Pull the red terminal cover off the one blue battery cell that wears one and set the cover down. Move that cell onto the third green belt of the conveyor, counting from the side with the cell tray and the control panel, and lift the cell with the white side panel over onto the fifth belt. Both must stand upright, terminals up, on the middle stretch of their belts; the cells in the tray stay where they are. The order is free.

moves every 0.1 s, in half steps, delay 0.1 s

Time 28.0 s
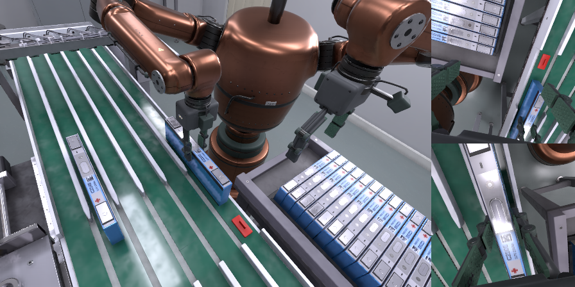C545 R496628368500600501580500560032e433552427 L563590344500600500420500440138e640540388

R504410501
R502434501
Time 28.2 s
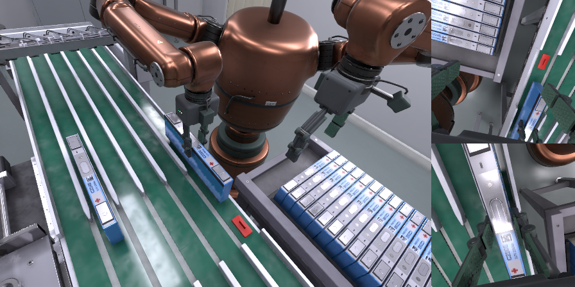C545 R496622368500600501580499560032e433550428 L563589344500600500420500440138e640540388

hold
hold
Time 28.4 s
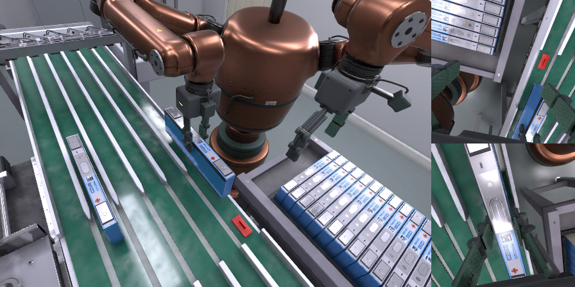C545 R496617368500600501580500560032e434549429 L563589344500600500420500440138e640540388

hold
hold
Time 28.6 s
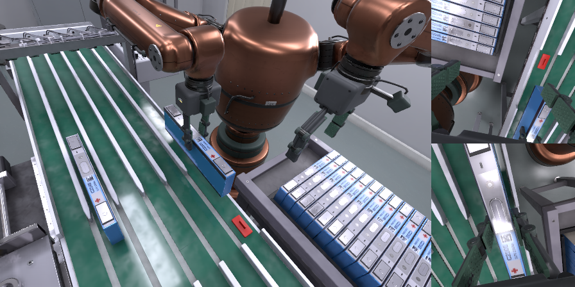C545 R496616368500600500580500560032e434548429 L563589344500600500420500440138e640540388

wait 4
R502484504
hold
hold
R497484490
